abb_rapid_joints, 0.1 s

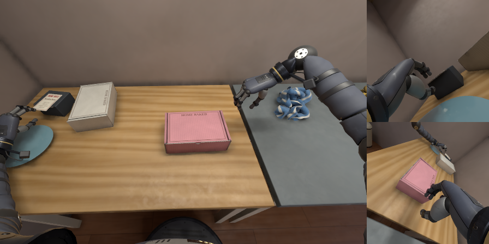R joints 68 44 -56 75 109 -89 -68, 563 -222 153, -1 9 -100, -11 99 9, 37, tips 15 21 124, 24 73 125, 6 73 125, -10 40 66, -21 39 60. L joints 10 43 34 46 -42 51 66, 533 701 77, 89 10 -44, -44 5 -90, 33, tips 15 -23 124, 24 -70 125, 7 -71 126, -10 -40 66, -21 -39 59. Torso joints 653. Base. Head 3 50. Camera 127 4 560, 64 3 -77, 5 -100 0
T_ROB_R: MoveAbsJ [68.4,44.2,-55.5,74.5,109.4,-88.9,-68.5], vmax, fine, tool0;
T_ROB_R: g_MoveTo 37.4;
T_ROB_R: Set_thumb [14.8,20.7,124.2];
T_ROB_R: Set_index [23.7,73.1,124.9];
T_ROB_R: Set_middle [5.9,73.1,125.1];
T_ROB_R: Set_ring [-9.8,40.5,66.1];
T_ROB_R: Set_little [-21.2,39.2,59.6];
T_ROB_L: MoveAbsJ [9.8,42.9,34.4,46.2,-42.2,51.0,66.4], vmax, fine, tool0;
T_ROB_L: g_MoveTo 32.6;
T_ROB_L: Set_thumb [15.2,-23.0,124.3];
T_ROB_L: Set_index [24.0,-70.5,125.2];
T_ROB_L: Set_middle [6.6,-70.7,125.8];
T_ROB_L: Set_ring [-9.8,-40.3,66.0];
T_ROB_L: Set_little [-21.1,-39.4,59.2];
Set_torso [652.8];
Set_base [0.0,0.0,0.0];
Set_head [3.0,50.1];

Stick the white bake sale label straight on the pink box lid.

T_ROB_R: Set_thumb [14.8,20.3,124.2];
T_ROB_R: Set_middle [5.9,73.1,125.0];
T_ROB_R: Set_little [-20.5,38.5,59.0];
T_ROB_L: MoveAbsJ [10.6,43.1,34.0,45.5,-42.2,51.0,66.4], vmax, fine, tool0;
T_ROB_L: g_MoveTo 30.8;
T_ROB_L: Set_thumb [15.1,-25.4,124.3];
T_ROB_L: Set_index [24.0,-68.5,125.2];
T_ROB_L: Set_middle [6.6,-67.8,125.3];
T_ROB_L: Set_ring [-9.9,-40.2,65.8];
T_ROB_L: Set_little [-21.3,-39.4,58.9];
Set_base [-0.1,0.0,0.0];
